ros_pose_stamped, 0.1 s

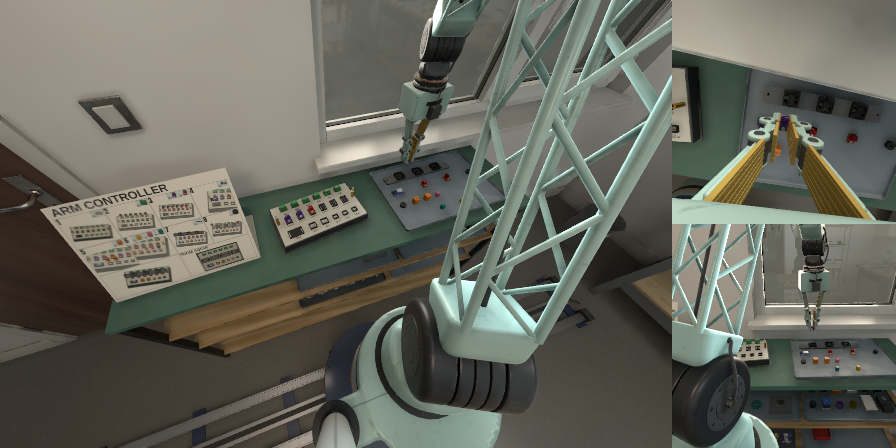R 613 -278 970, 1 -3 -100, 9 -100 3, 13. Base. Camera 49 187 1495, 55 -18 -82, -31 -95 0
pose: {position: {x: 0.6134, y: -0.2779, z: 0.9701}, orientation: {x: 0.999, y: 0.043, z: 0.002, w: 0.013}}
gripper: {position: 0.0126}
base: {forward: 0.0000, left: 0.0000, turn_left: 0.000}

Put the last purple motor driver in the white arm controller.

pose: {position: {x: 0.6043, y: -0.2128, z: 0.9701}, orientation: {x: 0.999, y: 0.047, z: -0.001, w: -0.002}}
gripper: {position: 0.0069}
base: {forward: 0.0000, left: -0.0001, turn_left: 0.000}
